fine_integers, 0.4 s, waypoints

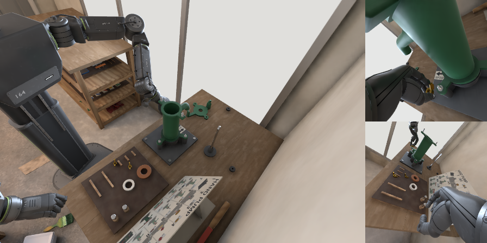R 441 -280 205, 0 0 -100, 64 77 0, 10, tips 14 23 91, 14 55 92, 6 37 62, -8 34 56, -18 33 50. L 508 309 121, -1 0 -100, -88 -48 1, 6, tips 12 -29 105, 20 -48 106, 4 -48 105, -9 -36 47, -18 -35 43. Base. Camera 828 -252 839, -22 60 -77, 90 43 7
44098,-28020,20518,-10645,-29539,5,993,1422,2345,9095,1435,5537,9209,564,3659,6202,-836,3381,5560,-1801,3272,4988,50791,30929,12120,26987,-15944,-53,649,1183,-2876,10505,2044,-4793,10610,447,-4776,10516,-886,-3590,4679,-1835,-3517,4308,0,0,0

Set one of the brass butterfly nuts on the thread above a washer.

44158,-28120,20450,-10639,-29532,-20,996,1414,2355,9094,1430,5534,9202,564,3692,6157,-837,3382,5574,-1783,3273,4992,52431,30076,10182,27124,-15872,-33,0,1540,-4786,9801,1773,-3623,10165,437,-3990,10135,-904,-3612,4642,-1802,-3514,4313,7,5,0
